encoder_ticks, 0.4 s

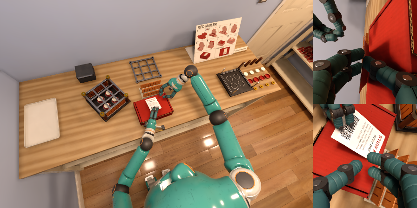R joints 71 33 -20 62 81 -99 -1, 586 -123 168, -1 59 -81, 85 43 30, 6, tips 0 -12 146, 12 11 147, -12 11 147. L joints 28 12 -35 112 -2 -41 31, 520 -54 119, 82 -55 -17, -22 -2 -98, 0, tips 0 4 144, 12 -8 146, -12 -8 147. Torso joints 482. Base. Camera 226 124 974, 35 -21 -91, -34 -94 8
2851,2429,1824,2749,2971,923,2037,6,0,-12,146,12,11,147,-12,11,147,2365,2190,1653,3319,2023,1578,2404,0,0,4,144,12,-8,146,-12,-8,147,482,0,0,2048

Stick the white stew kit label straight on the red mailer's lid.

2855,2353,1789,2730,2939,967,2037,7,0,-13,146,12,11,147,-12,11,147,2361,2186,1655,3318,2014,1585,2404,0,0,-12,134,12,8,139,-12,10,138,481,0,0,2048
